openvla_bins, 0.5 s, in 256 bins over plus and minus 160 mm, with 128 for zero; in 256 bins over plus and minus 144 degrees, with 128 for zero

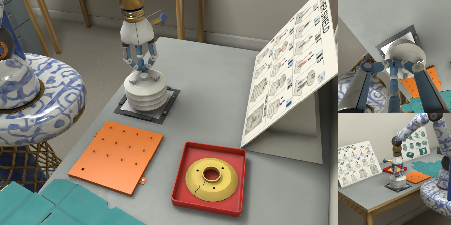R -78 -133 880, 6 72 69, 17 67 -72, 3, tips 0 -13 145, 8 5 146, -6 1 144. Base. Camera 614, -6 -72 -69

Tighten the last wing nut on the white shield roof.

128 127 128 130 157 156 0 128 124 130 134 132 131 122 132 131 128 128 128
